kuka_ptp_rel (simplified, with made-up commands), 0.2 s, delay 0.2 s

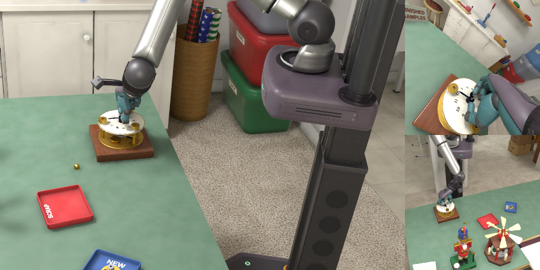R joints 13 65 32 102 84 -63 -28, 524 -9 89, 1 -2 -100, 38 -92 3, 10, tips 17 29 106, 17 65 108, 6 43 74, -10 40 66, -21 39 59. Torso joints 847. Base. Camera 260 1416 977, 2 -84 -54, -99 -9 11

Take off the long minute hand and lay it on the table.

PTP_REL {A1 -0.11, A2 0.18, A3 -0.04, A4 -0.16, A5 -0.03, A6 -0.01, A7 0.05}
GRIP(5.4)
SET_thumb({thumb_x 0.0, thumb_y -3.9, thumb_z 0.1})
SET_index({index_x 0.5, index_y -0.2, index_z 0.3})
